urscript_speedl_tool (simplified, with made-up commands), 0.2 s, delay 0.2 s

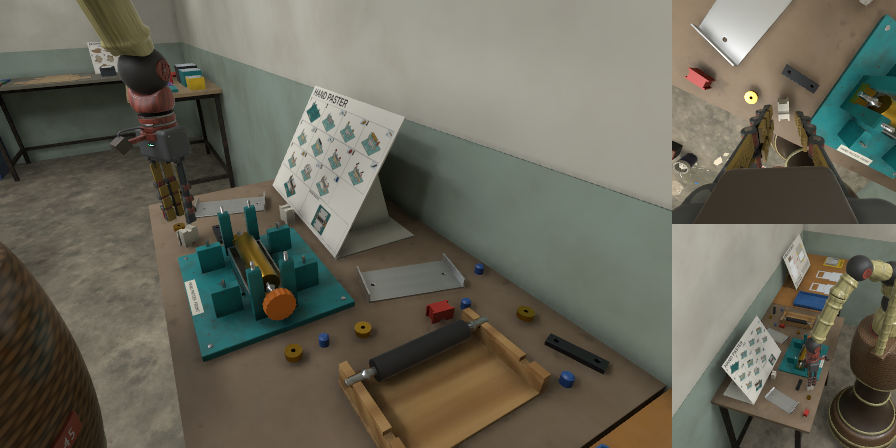R -336 354 710, 0 100 0, 85 0 -52, 36. Base. Camera 433, -2 49 87, 100 3 0

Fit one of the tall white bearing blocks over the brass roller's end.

speedl(in_tool([0.001, -0.001, 0.056, 0.00, 0.00, 0.00]), a=5)
rq_move(186)
set_base([0.000, 0.000, 0.00])
